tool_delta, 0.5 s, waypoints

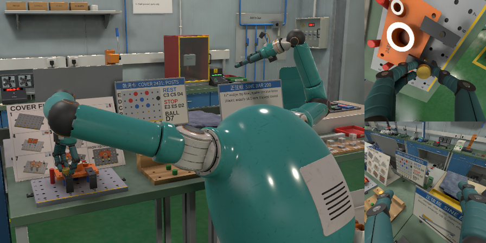R 264 144 1713, -77 42 49, 49 -11 86, 126, tips 0 -75 146, 12 74 147, -12 74 147. L -392 455 1279, -2 100 1, 75 3 -66, 30, tips 0 23 145, 12 -23 146, -12 -25 146. Base. Camera 547, 0 23 97, 100 1 0

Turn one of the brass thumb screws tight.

R500500500 L502499500500497398503t500502500i500498500m500500500 B500500500
